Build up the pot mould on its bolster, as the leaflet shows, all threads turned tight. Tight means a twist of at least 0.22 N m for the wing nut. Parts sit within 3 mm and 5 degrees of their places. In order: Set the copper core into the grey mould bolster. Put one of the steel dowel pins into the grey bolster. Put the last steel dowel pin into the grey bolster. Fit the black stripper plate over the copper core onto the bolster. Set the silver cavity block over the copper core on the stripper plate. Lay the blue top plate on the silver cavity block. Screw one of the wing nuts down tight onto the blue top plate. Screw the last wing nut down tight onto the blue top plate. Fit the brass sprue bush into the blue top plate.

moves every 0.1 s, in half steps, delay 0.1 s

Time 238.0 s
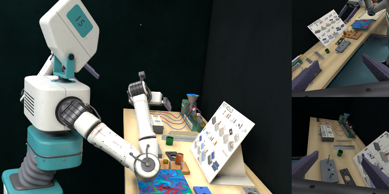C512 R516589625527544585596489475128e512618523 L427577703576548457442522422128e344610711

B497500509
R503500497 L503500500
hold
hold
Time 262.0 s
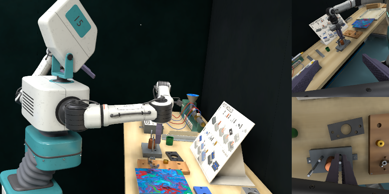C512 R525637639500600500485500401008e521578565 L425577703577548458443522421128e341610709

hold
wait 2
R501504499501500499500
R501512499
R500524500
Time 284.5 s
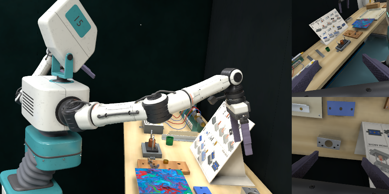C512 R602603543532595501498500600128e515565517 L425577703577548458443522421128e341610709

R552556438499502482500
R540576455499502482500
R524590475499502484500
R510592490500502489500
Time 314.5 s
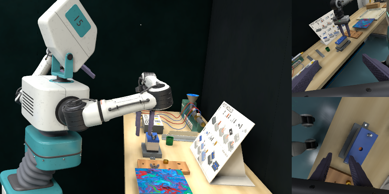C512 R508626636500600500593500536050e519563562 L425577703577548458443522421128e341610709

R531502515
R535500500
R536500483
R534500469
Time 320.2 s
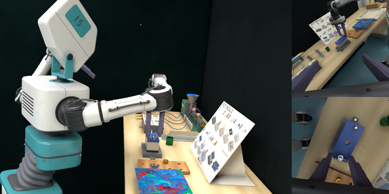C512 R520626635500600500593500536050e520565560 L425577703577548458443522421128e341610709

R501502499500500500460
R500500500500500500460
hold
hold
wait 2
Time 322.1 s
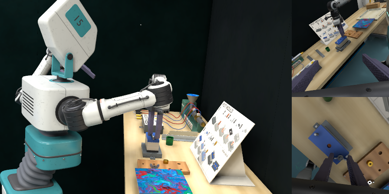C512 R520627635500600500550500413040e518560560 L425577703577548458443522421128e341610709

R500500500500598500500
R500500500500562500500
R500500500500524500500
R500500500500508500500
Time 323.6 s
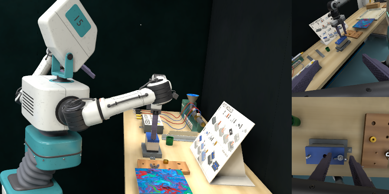C512 R520626635500600500495500400052e517558560 L425577703577548458443522421128e341610709

R500470494500488500500
R500472489500476500506
R501482480500468500500
R501488475500464500500
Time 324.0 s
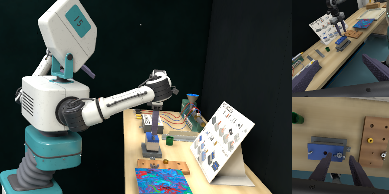C512 R520620633500600500507500400052e517556557 L425577703577548458443522421128e341610709

R500496467500464500500
R501500463500464500500
R502504460500464500500
R502506460499464501500
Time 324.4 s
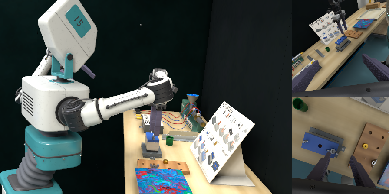C512 R520620626500600501535500406058e519557549 L425577703577548458443522421128e341610709

R502508458499464501500
R502510458500464500500
R500512456500464500500
R500512456500464500500
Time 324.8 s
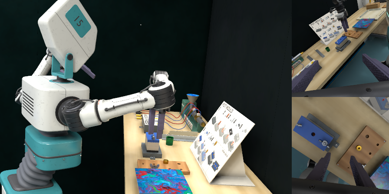C512 R520622617500600501559500419058e519560540 L425577703577548458443522421128e341610709

R502512455499464499500
R502514455497464500500
R502514455499464501500
R503516456500464500500e495512456
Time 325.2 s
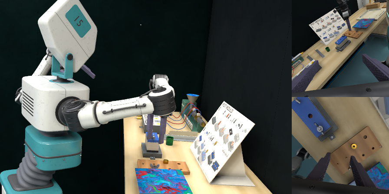C512 R521624607500600500579500439058e519564531 L425577703577548458443522421128e341610709

R502516458500464500500e493510457
R500516459499464501500
R500518459499464501500
R502520460500464500500
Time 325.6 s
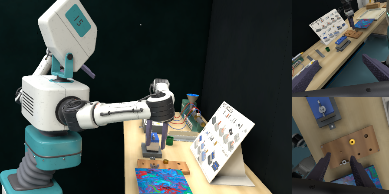C512 R521628598500600500593500463058e518567522 L425577703577548458443522421128e341610709

R501522463500464500500
R501524469500466500500
R501524475500468500500
R501524480500470500500
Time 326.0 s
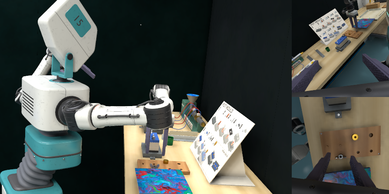C512 R521633590500600500599500488058e516571514 L425577703577548458443522421128e341610709

R502522487500476500500
R500516494499486501500
R499508499499494501500
R500502500
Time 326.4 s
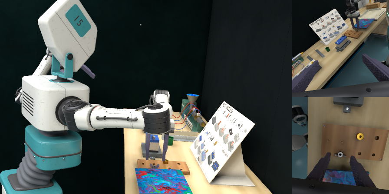C512 R521637588500600500600500504058e515573513 L425577703577548458443522421128e341610709

hold
hold
R500514500
R500528500500500497500
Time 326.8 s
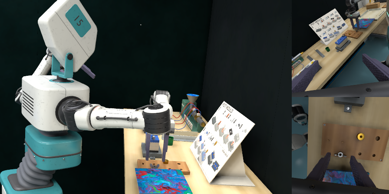C512 R521638588500600500600500504058e515573513 L425577703577548458443522421128e341610709

R500532500
R500526500500500500500
R500516500
R500506500
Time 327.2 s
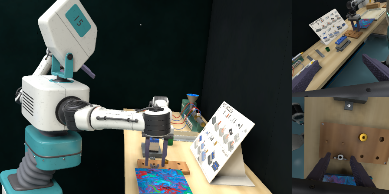C512 R521644588500600500600500504058e516575513 L425577703577548458443522421128e341610709

hold
R500500500500500500460
R500500500500500500460
R500500500500500500460
hold
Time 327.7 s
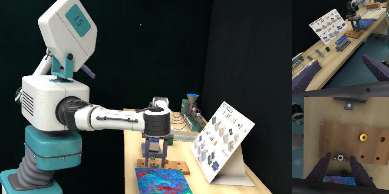C512 R521644588500600500600500504040e516575513 L425577703577548458443522421128e341610709

R500500500500500500460
hold
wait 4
R500486500
R501470501500498500500e497480500
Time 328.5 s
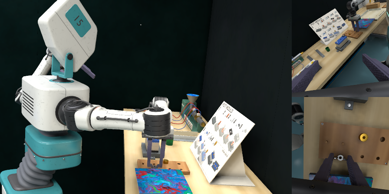C512 R521643588500600500600500504040e516575513 L425577703577548458443522421128e341610709

R501458504500486500500e498478504
R500452508500472500500
R498450515500464500500
R498454521500462500500
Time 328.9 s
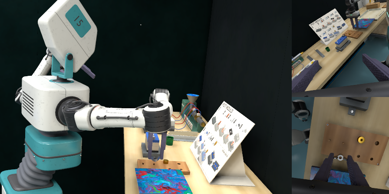C512 R521633590500600500598500522040e516571515 L425577703577548458443522421128e341610709

R499458531500462500500
R498464540500462500500
R497470544500462500500
R498474548500462500500
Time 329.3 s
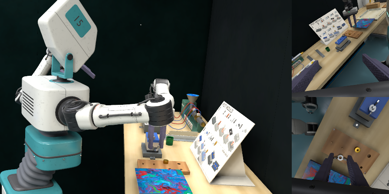C512 R521625598500600500587500549040e518567523 L425577703577548458443522421128e341610709

R499478552500462500500
R498482557500462500500
R496484561500462500500e506482560
R496486564500462500500
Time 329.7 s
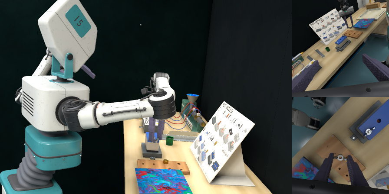C512 R520620610500600499569501572040e520564536 L425577703577548458443522421128e341610709

R497486565501462499500
R497488565501462499500
R499490566501462499500
R497488568501462499500
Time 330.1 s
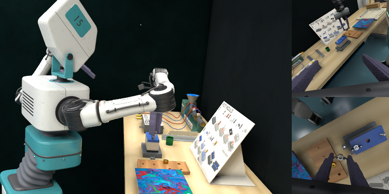C512 R520618624500600500545500589040e520562550 L425577703577548458443522421128e341610709

R496488566501462501500
R497488565500462500500
R497490565501462499500
R496492564501462499500
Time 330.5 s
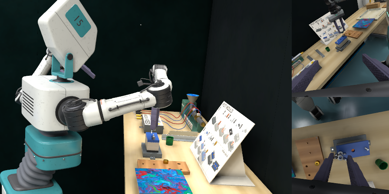C512 R519615639500600500518500598040e518562565 L425577703577548458443522421128e341610709

R498494562501462499500
R498496559501460499500
R498500557500460500500
R498506551500462500500
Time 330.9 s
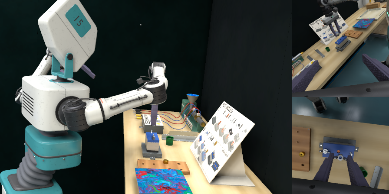C512 R518614652500600499488500599040e513562579 L425577703577548458443522421128e341610709

R498514542501464499500
R499520531501466499500
R501524518501478499500
R501526507500490500500
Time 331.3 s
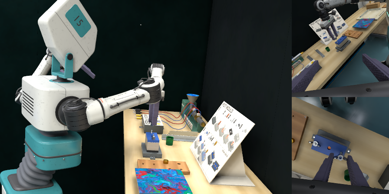C512 R518618659500600500465500594040e510565586 L425577703577548458443522421128e341610709

R500516500501496501500
hold
hold
R499500501
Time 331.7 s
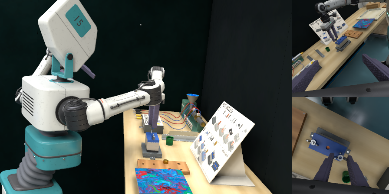C512 R518620659500600501464499593040e510566585 L425577703577548458443522421128e341610709

hold
R500506500499500499500
R500510500
R500516500
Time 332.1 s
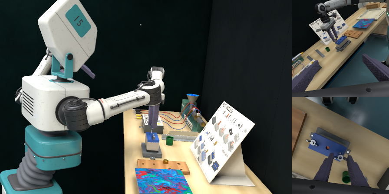C512 R518622659500600500464500593040e510566585 L425577703577548458443522421128e341610709

R500520500
R500520500
R500518500500506500500
R500510500500542500500
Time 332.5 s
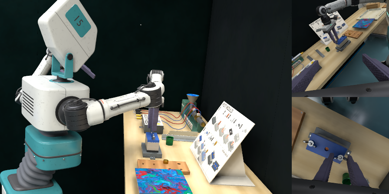C512 R518626659500600500465500594040e511568585 L425577703577548458443522421128e341610709

R500504500500582500500
R500504500500602500500
R500504500500606500500e497488497
R500504500500606500500
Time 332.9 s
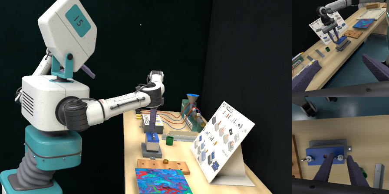C512 R518626659500600500533500595040e511567585 L425577703577548458443522421128e341610709

R500504500500606500500
R500504500500606500500
R500504500500598500500
R500504500500562500500
